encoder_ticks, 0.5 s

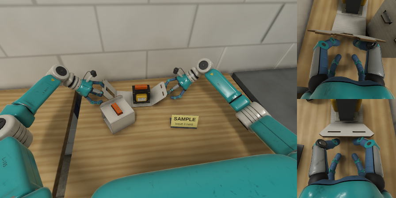R joints 60 25 -25 61 -96 83 -104, 593 -96 897, 2 70 -71, 69 -53 -50, 46, tips 0 -30 123, 30 0 123, 0 29 123, -29 0 123. L joints 69 52 -60 58 -56 71 -119, 603 244 906, 8 -70 -71, -64 -58 50, 45, tips 0 30 123, 30 0 123, 0 -29 123, -30 0 123. Torso joints 394. Camera 41 125 1461, 67 -14 -73, -16 -99 4
2730,2337,1758,2745,952,2997,864,46,0,-30,123,30,0,123,0,29,123,-29,0,123,2829,2640,1367,2707,1415,2857,698,45,0,30,123,30,0,123,0,-29,123,-30,0,123,394

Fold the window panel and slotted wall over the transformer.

2745,2334,1756,2750,953,3000,883,46,0,-30,123,30,0,123,0,29,123,-29,0,123,2855,2586,1361,2677,1406,2879,677,46,0,30,124,30,0,123,0,-29,123,-30,0,123,394
